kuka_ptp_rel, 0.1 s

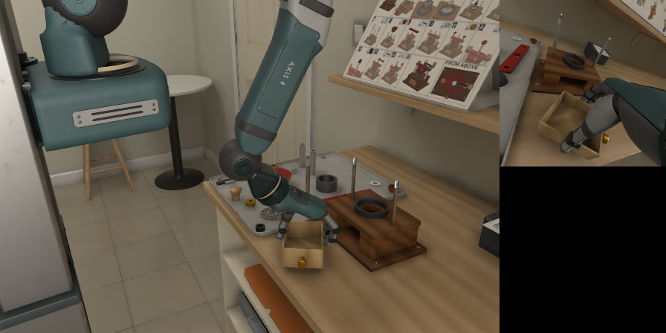R joints 19 74 133 -67 24, 391 -83 53, 17 20 -96, 79 -62 1, 78, tips 14 -7 124, 21 85 125, 4 86 125. Torso joints 820. Base. Camera -37 -667 525, 42 81 -40, 88 -48 -4

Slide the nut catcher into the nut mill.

PTP_REL {A1 0.06, A2 0.14, A3 -0.21, A4 0.07, A5 -0.03}
GRIP(62.8)
